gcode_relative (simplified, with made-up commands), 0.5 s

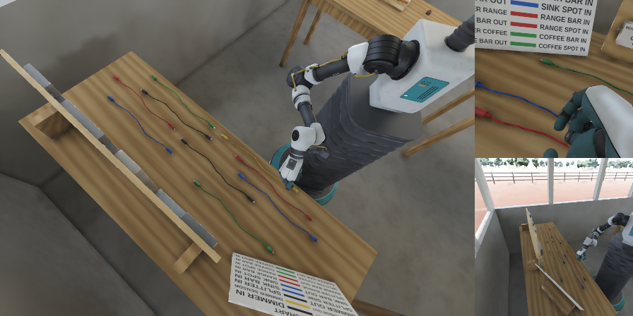R 383 -301 99, 20 39 -90, 89 -45 0, 12, tips 17 28 107, 18 66 107, 6 43 74, -10 40 66, -22 39 60. Base. Camera 716 -582 1009, -39 2 -92, -21 97 11

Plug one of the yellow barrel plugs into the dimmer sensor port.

G91 G1 X-22.7 Y11.8 Z-37.8 A0.1 B0.4 C0.0 S12.2
